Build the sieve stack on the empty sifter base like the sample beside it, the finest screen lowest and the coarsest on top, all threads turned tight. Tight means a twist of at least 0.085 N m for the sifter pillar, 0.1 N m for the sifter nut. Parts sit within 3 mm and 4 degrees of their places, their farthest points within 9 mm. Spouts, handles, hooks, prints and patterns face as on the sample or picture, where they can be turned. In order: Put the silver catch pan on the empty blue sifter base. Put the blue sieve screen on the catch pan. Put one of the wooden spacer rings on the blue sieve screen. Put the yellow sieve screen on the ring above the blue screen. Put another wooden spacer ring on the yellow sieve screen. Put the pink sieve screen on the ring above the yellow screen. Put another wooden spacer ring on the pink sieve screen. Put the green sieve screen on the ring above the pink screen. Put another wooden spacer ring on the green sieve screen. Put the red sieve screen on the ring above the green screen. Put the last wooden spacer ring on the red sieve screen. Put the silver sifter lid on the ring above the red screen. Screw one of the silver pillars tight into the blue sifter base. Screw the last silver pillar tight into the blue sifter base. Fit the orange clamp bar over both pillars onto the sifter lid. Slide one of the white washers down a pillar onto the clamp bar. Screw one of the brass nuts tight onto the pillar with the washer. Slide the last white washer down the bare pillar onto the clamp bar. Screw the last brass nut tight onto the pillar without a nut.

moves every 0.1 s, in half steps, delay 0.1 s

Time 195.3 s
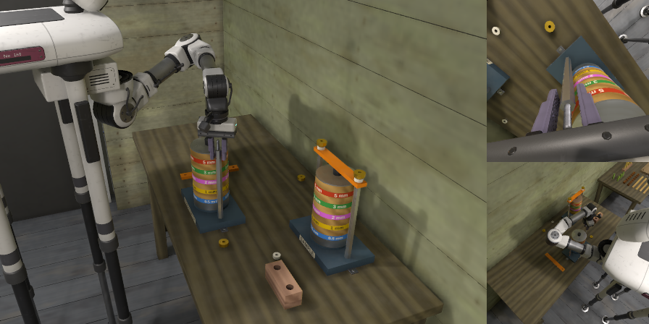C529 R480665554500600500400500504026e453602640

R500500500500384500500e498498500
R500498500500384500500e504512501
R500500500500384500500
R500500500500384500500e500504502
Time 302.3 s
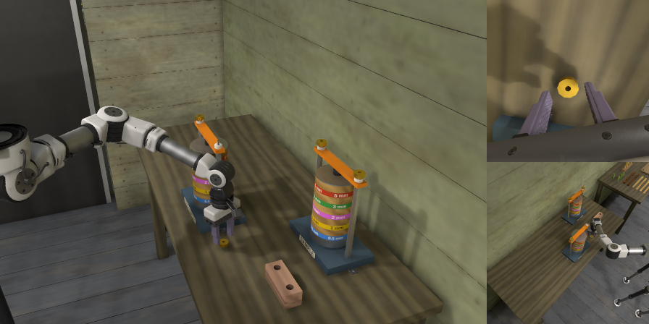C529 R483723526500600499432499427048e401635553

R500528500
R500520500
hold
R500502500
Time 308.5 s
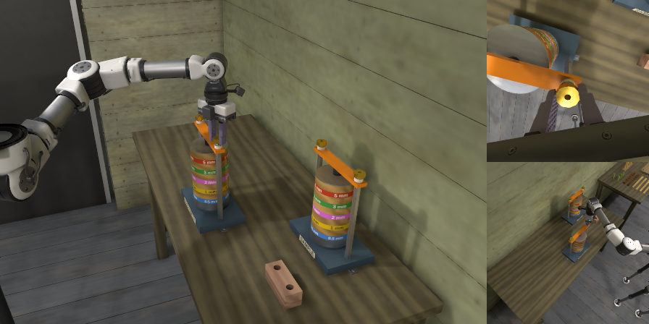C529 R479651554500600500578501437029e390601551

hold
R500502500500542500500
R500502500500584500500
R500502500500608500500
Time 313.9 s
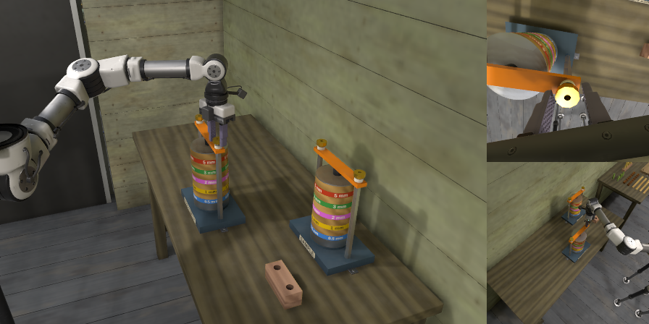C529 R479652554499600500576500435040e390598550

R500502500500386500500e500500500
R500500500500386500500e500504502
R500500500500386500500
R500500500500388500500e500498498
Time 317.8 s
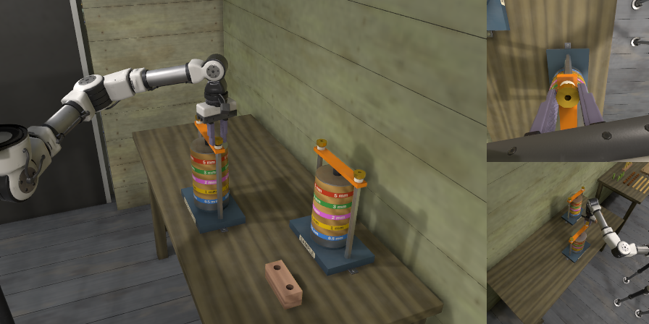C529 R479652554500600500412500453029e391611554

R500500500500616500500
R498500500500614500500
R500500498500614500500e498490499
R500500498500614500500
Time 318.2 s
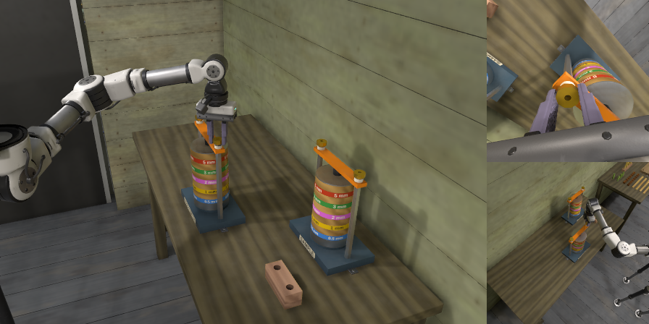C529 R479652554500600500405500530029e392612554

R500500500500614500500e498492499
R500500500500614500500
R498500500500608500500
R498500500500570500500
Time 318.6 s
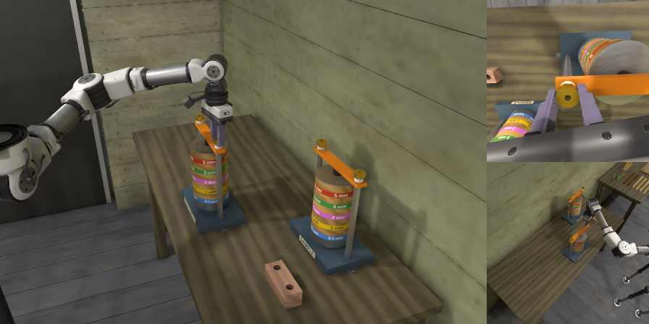C529 R479652554499600500454500589029e391611554

R500500500500530500500
hold
hold
R500500500500498500511
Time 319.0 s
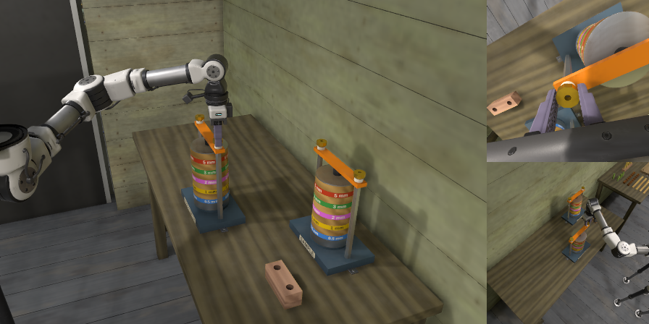C529 R479652554500600500485500599029e392612554

hold
R498500500500500500500
hold
R500500500500494500500
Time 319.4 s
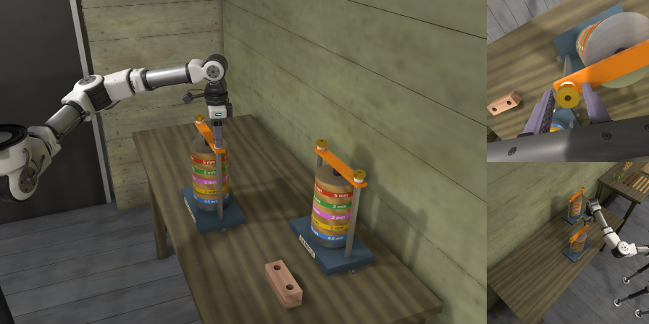C529 R479652554499600500484500599040e392612554

R502500500500456500500
R502500500500416500500
R500498500500392500500
R498500500500388500500
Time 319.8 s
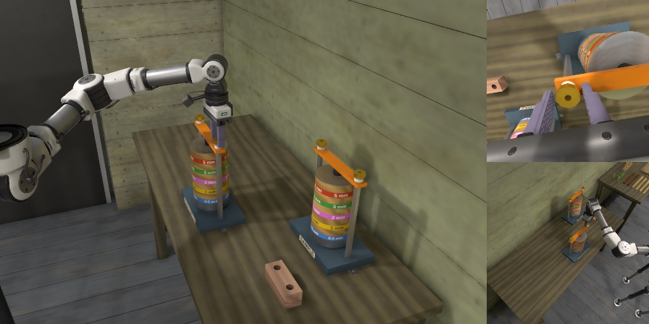C529 R480652554499600500449500586040e392611554

R500500500500386500500
R500500500500386500500
R500498498500386500500
R500500498500386500500
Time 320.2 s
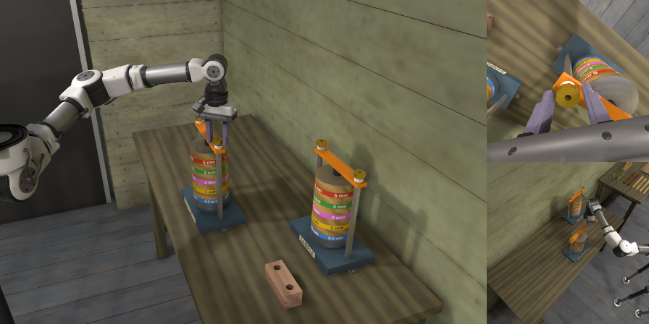C529 R479652554499600500403499525040e391608553

R500500500500386500500
R500500500500388500500
R500500500500388500500
R500500500500386500500
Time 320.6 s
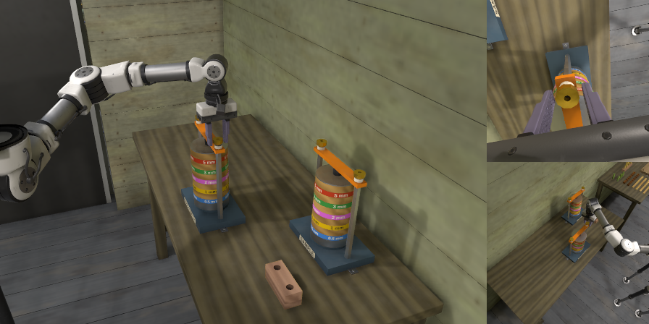C529 R479652554499600500414499449040e391605552

R500500500500386500500
R500500500500386500500
R500500500502388500500
R500500500502388500500
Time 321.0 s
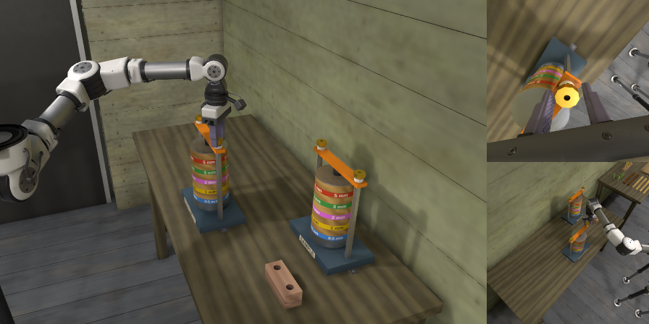C529 R479652554499600500475500403040e390601551

R500500500500386500500e500504502
R500500500500386498500
R500502500500386498500
R500498500500388500500e500498500
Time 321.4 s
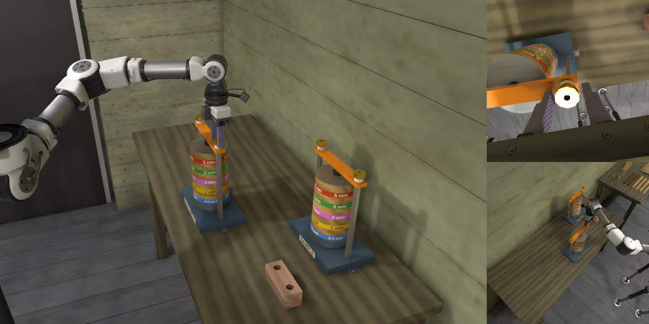C529 R479652554499600500551500414040e390600551

R500498500500388500500
R500500500500386500500e502498500
R500502500500386500500e500506502
R500500500500386500500e499508502
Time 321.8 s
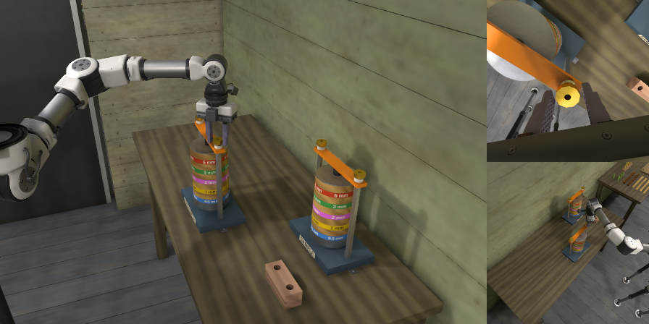C529 R479652554499600500597501475040e390599550

R500500502500386500500
R500500500500386500500e501494498
R500500500500388500500e502506501
R500500500500394500500
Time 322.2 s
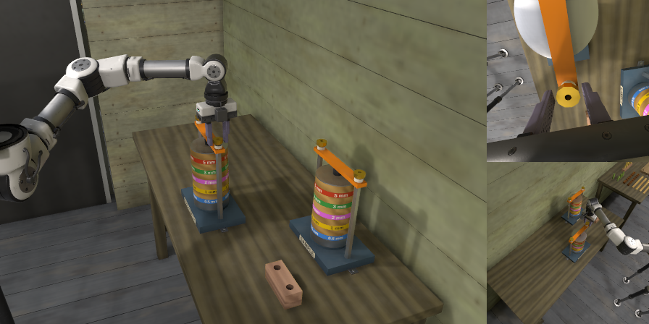C529 R479652554500600500586500551040e390599550

R500500500500430500500
hold
R500500500500496500500
R500500502500500500460
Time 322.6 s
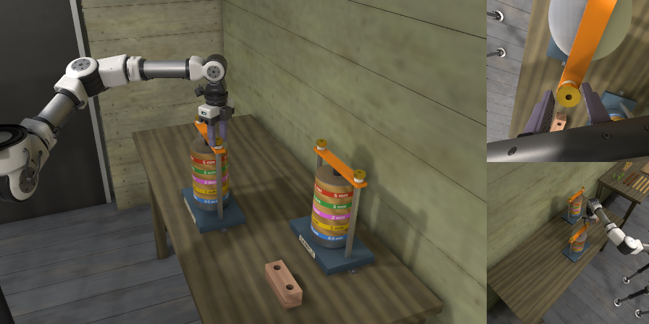C529 R479652554500600500559500581040e390598550

R500500500
hold
hold
hold
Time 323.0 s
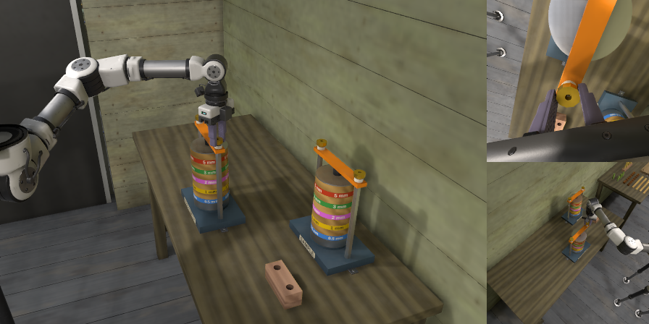C529 R479652554500600500559500581029e390598550

hold
R500500500500508500500
R500500500500544500500
R498500500500584500500
R498500500500606500500
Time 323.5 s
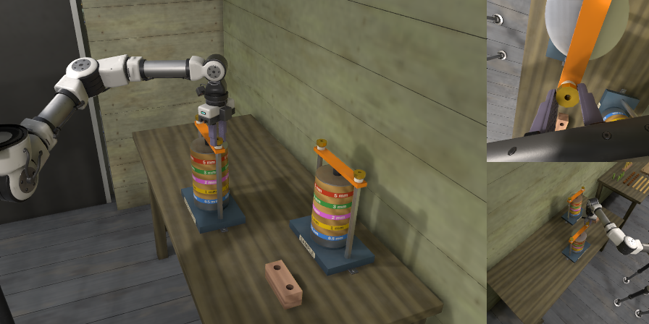C529 R479652554500600500567500574029e390599550

R500500500500612502500
R500500500500614502500
R500500500500614500500
R498500500500612500500
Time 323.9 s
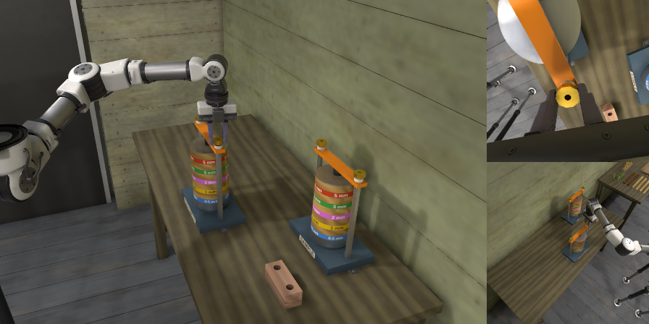C529 R479652554499600500600501508029e390603552

R498500500500612500500
R500500500500614500500
R500500500500614500500
R500500500500614500500
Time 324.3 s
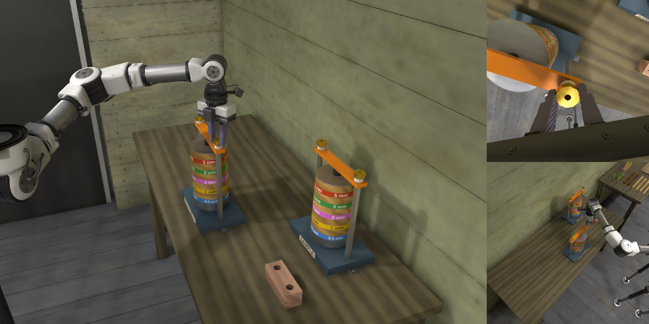C529 R479652554500600500576500435029e390606553

R500500500500612500500
R500500500500612500500
R500500500500612500500
R500500500500614500500
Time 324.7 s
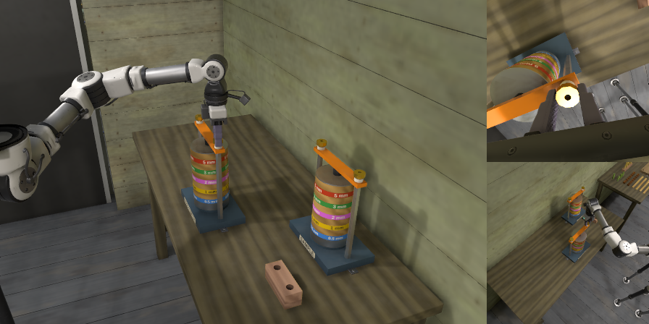C529 R479652554500600500508500400029e391609554

R500500500500614500500
R500500498500614500500e500496500
R500500498500614500500
R500500498500614500500
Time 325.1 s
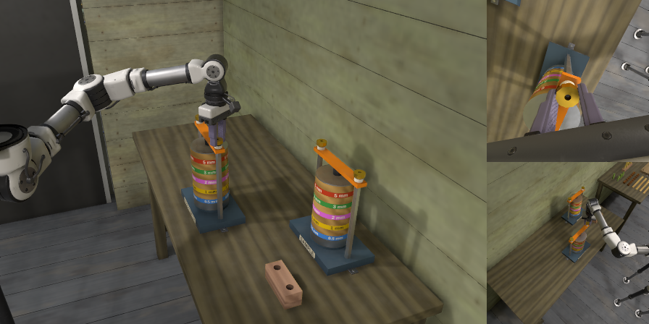C529 R479653554500600500435500424029e391611554

R500500500500612500500
R500500500500612500500
R500500498500614500500e500500500
R500500498500614500500e497482497
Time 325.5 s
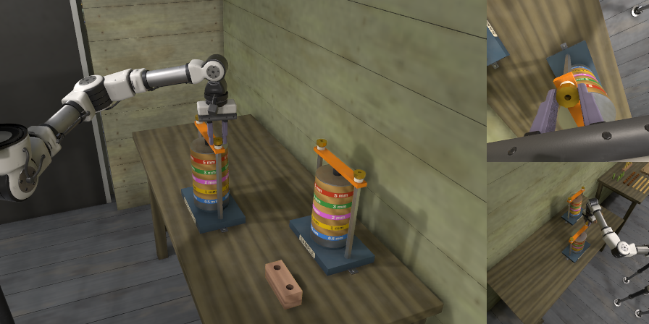C529 R479653554500600500400500491029e392612554

R500500498500614500500
R500500498500612500500
R498500499500614500500
R498500499500614500500
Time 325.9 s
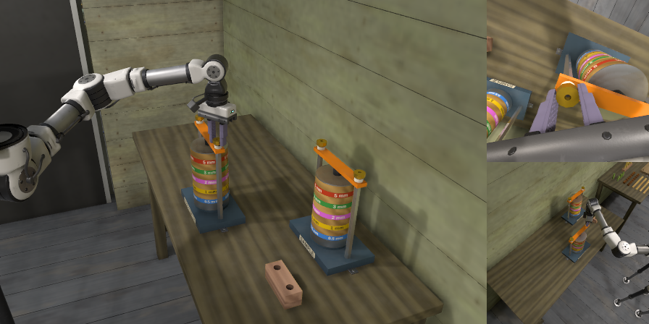C529 R479653554499600500423500564029e392611554

R498500499500606500500
R498500499500570500500
hold
hold
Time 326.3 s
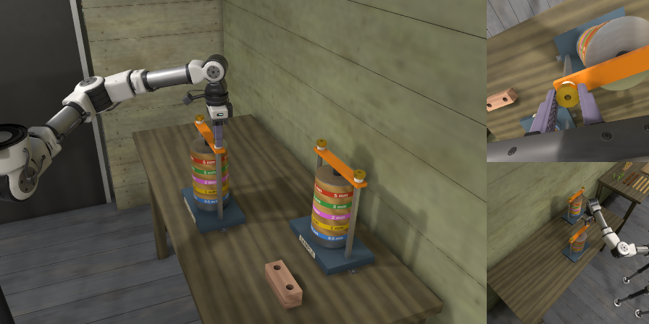C529 R480653554499600500481500598029e392613554

R498500500500500500500
hold
hold
R498500500500498500511
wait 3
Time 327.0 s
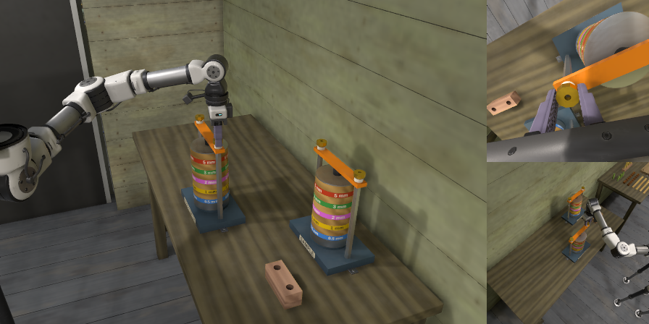C529 R480653554499600500484500599029e392613554

hold
hold
R500500500500476500500
R500500500500434500500
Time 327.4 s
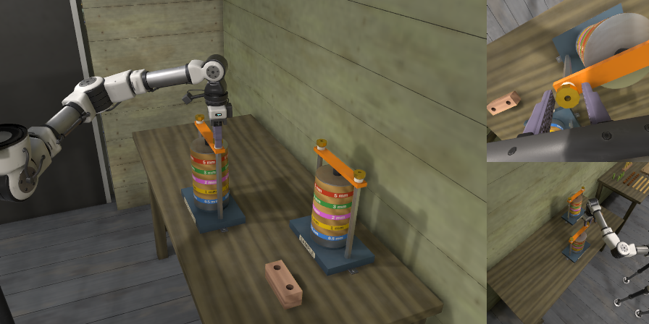C529 R479653554499600500483500599040e392613554

R500500500500402500500
R500500500500390500500
R500500500500388500500
R500500500500386500500
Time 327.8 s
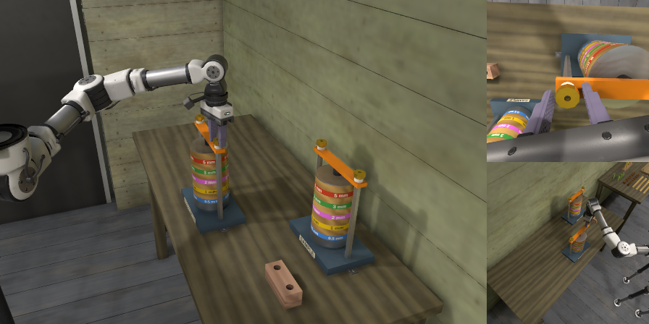C529 R479653554499600500433499574040e391612554

R500500500500386500500
R500500500500386500500
R502498500500386500500
R500500498500386500500
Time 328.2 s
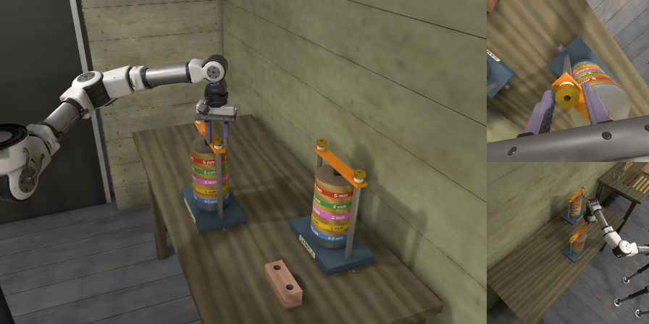C529 R479653554499600500400499505040e391609553

R500500498500388500500
R500500500500388500500
R500500500500386498500
R500500500500386500500
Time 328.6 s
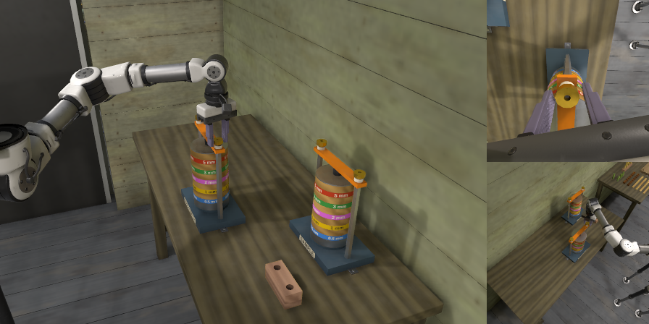C529 R479653554499600500426499433040e391606553

R500500500502386500500
R500500500500386500500
R500500500500388500500
R500500500500388500500
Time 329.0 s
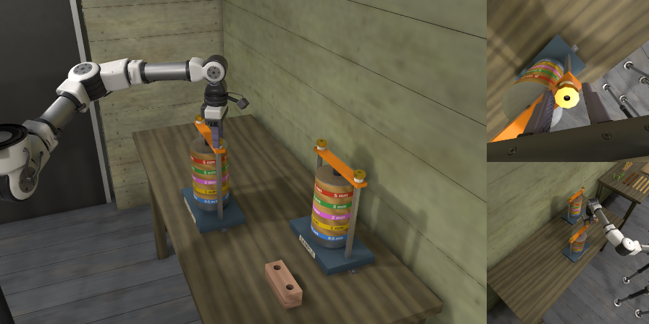C529 R479653554499600500496500400040e390602552

R500500500500386500500e500496498
R500500500500386500500
R500500500500386500500
R500498500502388500500e500502502
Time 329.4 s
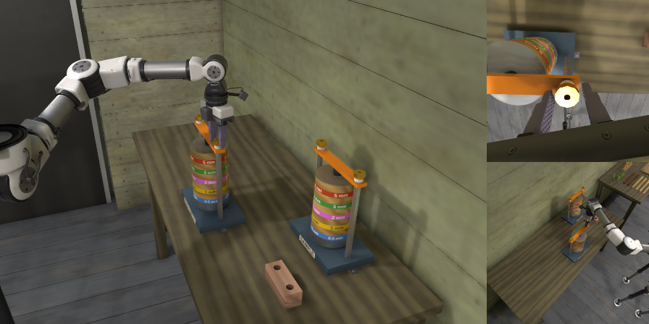C529 R479653554499600500568500426040e390600551

R500500500502388500500
R500502500500386500500e500502500
R500500500500386500500e500502500
R500498500500386500500e500506502
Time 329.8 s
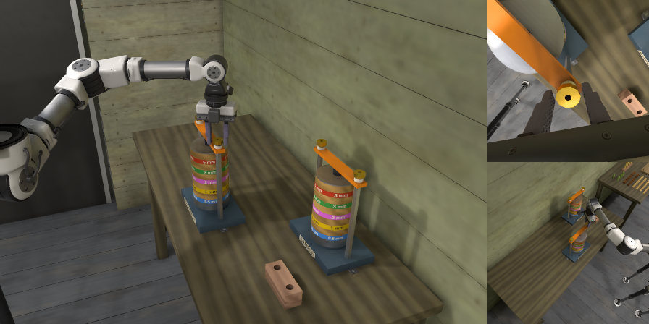C529 R479653554499600500600501495040e390599551

R500500500500388500500
R500502500500386500500
R500500500500410500500
R500498500500452500500
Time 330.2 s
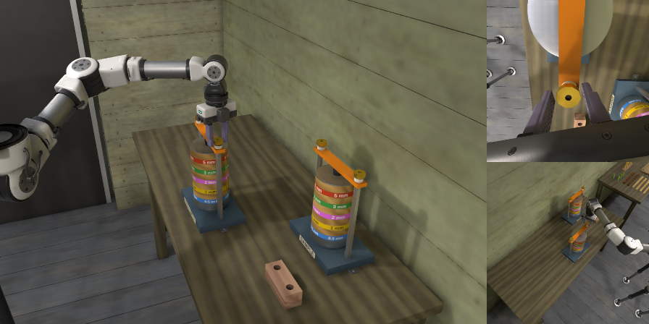C529 R479653554499600500574500567040e390598550

hold
hold
R500502500500500500460
hold
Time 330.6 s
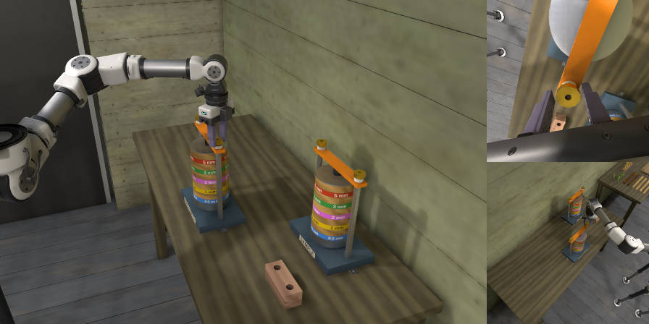C529 R479652554499600500558500581040e390597549

R500500500
hold
hold
hold
R500500498500524500500
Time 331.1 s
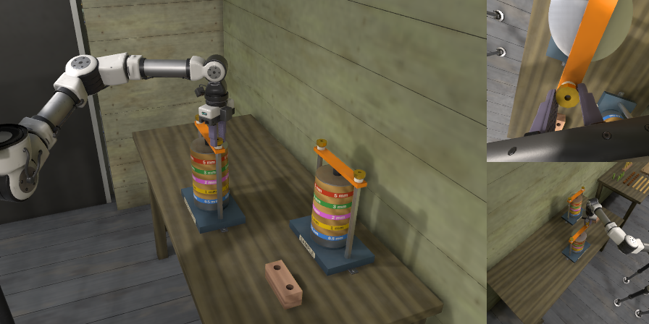C529 R479653554499600500558500582029e390597550

R500500498500566500500
R500500500500600500500
R500500500500612500500
R500500500500614500500
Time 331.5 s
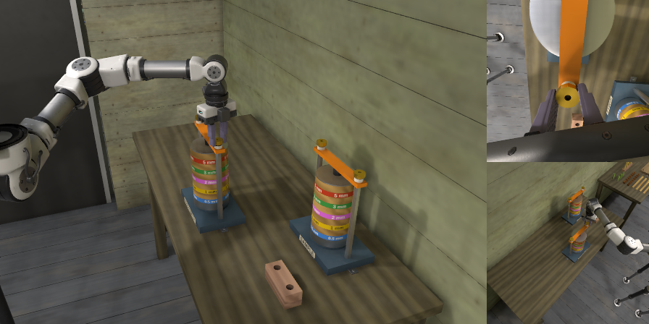C529 R479653554499600500584500554029e390599550

R500500500500612500500
R500500500500614500500
R500500500500614500500
R500500500500614500500
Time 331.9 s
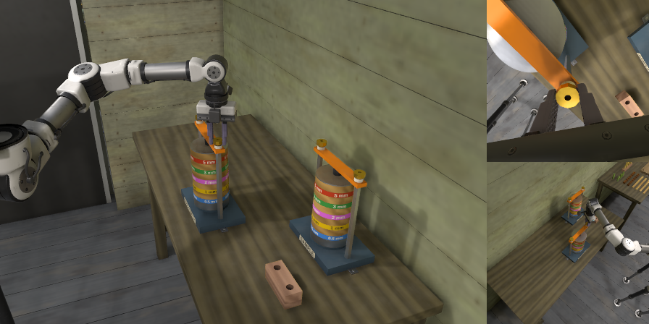C529 R479653554499600500598501479029e390603552

R500500500500612500500
R500500500500612500500
R500500500500614500500
R500500500500614500500
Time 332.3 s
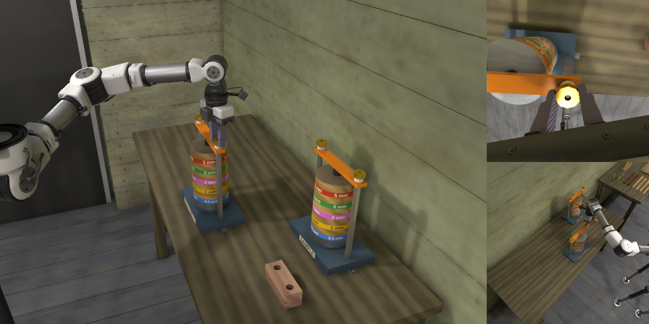C529 R479653554500600500555500416029e391606553

R500500500500614500500
R500500500500614500500
R500500500500614500500
R500500500500614500500
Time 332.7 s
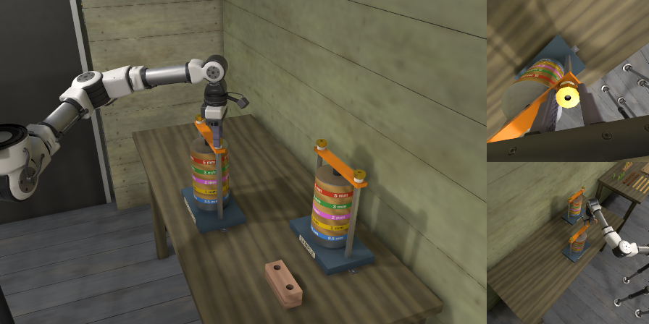C529 R479653554500600500479500402029e391610554

R500498500500612500500
R500498498500614500500e500492498
R500498498500614500500
R500500500500614500500
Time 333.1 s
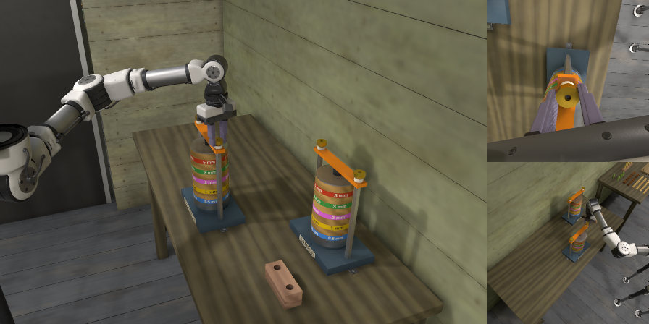C529 R479653554500600500416500446029e391611554

R500498500500612500500
R498498500500614500500
R500500498500614500500e500498500
R500500498500614500500e497482497
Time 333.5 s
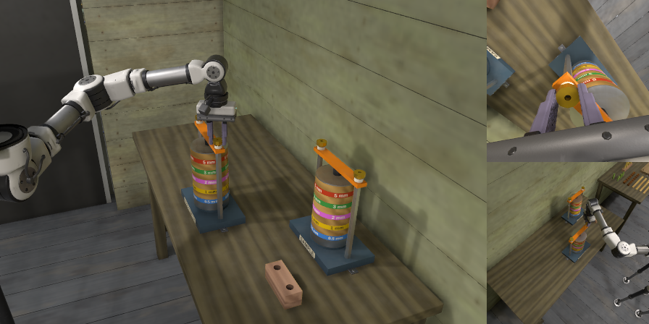C529 R479653554500600500402500521029e392612554

R500500498500612500500
R500500500500614500500
R498498500500614500500
R498498500500590500500
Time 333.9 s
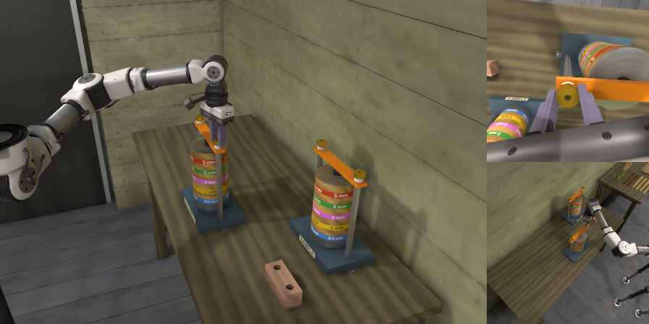C529 R479653554499600500446500584029e391611554

R498498500500548500500
hold
hold
hold
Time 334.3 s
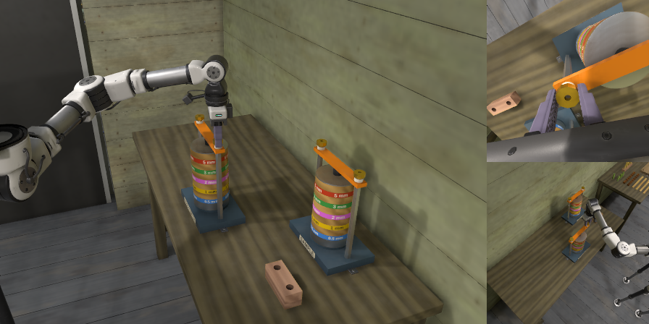C529 R479653554499600500484500599029e392612554

R500498498500500500511
hold
hold
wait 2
R500502502
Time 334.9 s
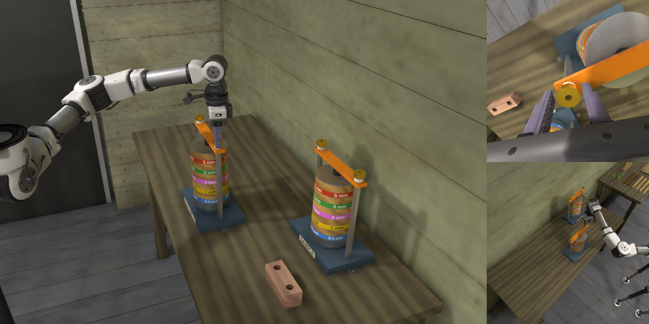C529 R479653554499600500484500599040e392612554

R500502502500476500500
R500500500500434500500
R500498500500400500500
R500500500500388500500
